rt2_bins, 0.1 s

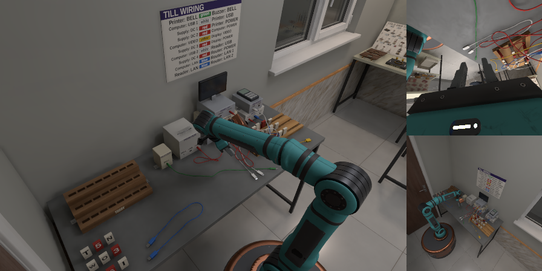R 502 66 980, -7 -55 -83, 99 -16 2, 34. Camera -261 519 1807, 71 -29 -64, -38 -93 0

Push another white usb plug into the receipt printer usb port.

0 123 117 122 129 126 104 176
